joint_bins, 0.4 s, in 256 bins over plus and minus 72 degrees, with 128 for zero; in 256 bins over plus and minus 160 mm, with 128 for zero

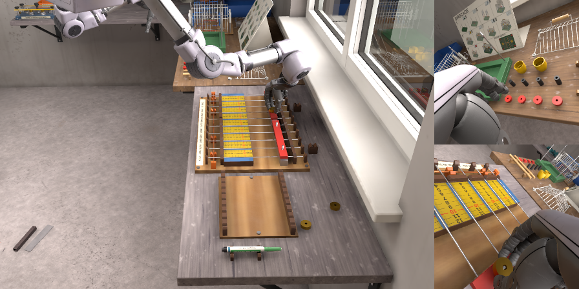R joints 21 21 68 56 -86 -83, 495 -345 50, -1 -1 -100, 28 96 -1, 20, tips 14 30 124, 22 65 125, 5 65 124, -11 40 62, -27 38 56. L joints 2 27 112 23 -75 10, 487 386 190, 0 0 -100, -100 0 0, 96, tips 15 12 123, 26 -105 124, 5 -106 125, -16 -106 122, -40 -102 103. Torso joints 571. Base. Camera -522 -1240 743, 54 65 -53, 76 -65 -1

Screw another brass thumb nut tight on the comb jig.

102 122 160 89 168 217 13 128 126 129 128 129 128 128 129 128 128 128 126 128 128 126 128 128 128 128 128 128 255 128 128 128 128 128 128 128 128 128 128 128 128 128 128 128 128 128 128 128
